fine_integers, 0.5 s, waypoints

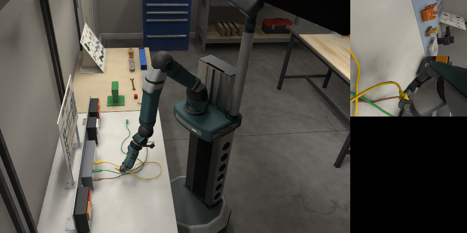R 533 -6 82, 34 -50 -80, 70 70 -14, 1, tips 14 36 123, 16 59 125, 7 45 63. Base. Camera 1075 1021 1256, -52 -61 -59, -78 63 4
53325,-550,8227,9279,23951,-4923,140,1427,3566,12349,1578,5898,12455,652,4513,6255,0,0,0

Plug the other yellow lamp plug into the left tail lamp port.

65809,14050,6859,5795,24814,-4470,0,1644,5076,11840,1836,4458,11942,645,4442,6329,10,0,2
